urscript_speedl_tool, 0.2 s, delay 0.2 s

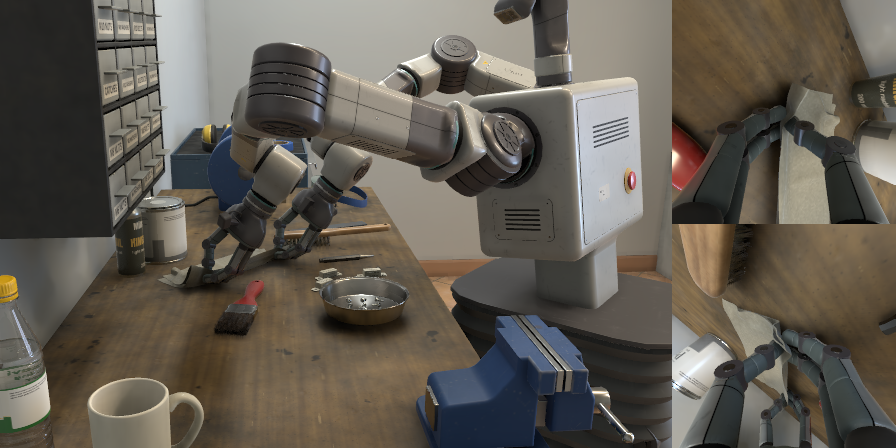R -111 429 1322, -59 80 0, 67 50 -55, 0, tips 0 -8 146, 12 6 147, -12 6 148. L -231 428 1176, -58 82 -5, -69 -45 57, 0, tips 0 8 145, 12 -5 147, -12 -5 147. Camera 453, 0 27 96, 100 -1 0

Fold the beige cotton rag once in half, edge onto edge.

speedl(in_tool([0.000, 0.000, 0.000, 0.00, 0.00, 0.00]), a=5) # right
rq_move(244) # right
set_thumb([0.000, -0.005, 0.001]) # right
set_index([0.000, 0.000, 0.000]) # right
set_middle([0.000, 0.000, 0.000]) # right
speedl(in_tool([0.002, -0.001, 0.000, 0.00, 0.00, 0.00]), a=5) # left
rq_move(245) # left
set_thumb([0.000, 0.000, 0.000]) # left
set_index([0.000, 0.000, 0.000]) # left
set_middle([0.000, 0.000, 0.000]) # left
